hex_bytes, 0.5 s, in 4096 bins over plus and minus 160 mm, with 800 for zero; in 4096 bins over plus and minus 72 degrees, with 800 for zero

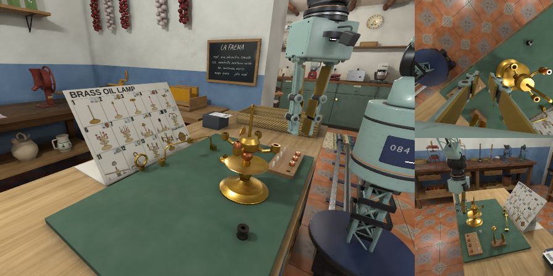R 253 148 510, -1 100 -1, -98 -2 -20, 29. Camera 355, 1 35 94, 100 -3 0

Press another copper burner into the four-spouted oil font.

3E150DA087FD7FB7FFD16
